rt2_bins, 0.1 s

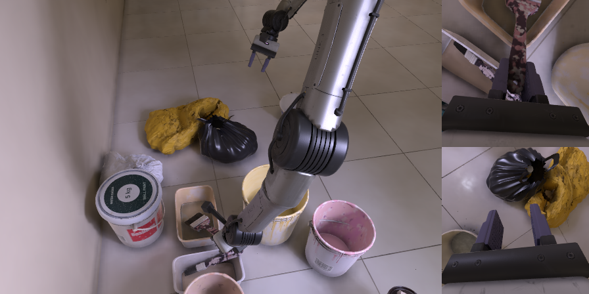R 117 -237 330, 39 45 -80, 92 -28 28, 42. L 277 348 119, 27 -37 -89, -81 -59 0, 22. Base. Camera 304 792 953, -3 -70 -71, -100 5 0

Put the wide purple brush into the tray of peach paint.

0 128 128 128 128 128 128 140 128 128 127 128 128 128 254 128 128 128
